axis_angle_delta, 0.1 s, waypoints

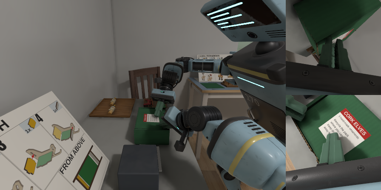R 557 -8 84, 33 67 -67, 90 -44 0, 0. L 536 87 86, 46 -72 -52, 74 -1 68, 7. Base. Camera 592 619 396, 4 -94 -33, -100 -4 -2

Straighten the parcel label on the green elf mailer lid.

right position: 0.1 0.7 0.0; rotation: 0.28 0.87 0.41 0.7; gripper: 1.0
left position: 0.1 0.0 0.0; rotation: 0.09 0.35 0.93 0.8; gripper: 0.9
base: 0.0 0.0 0.0
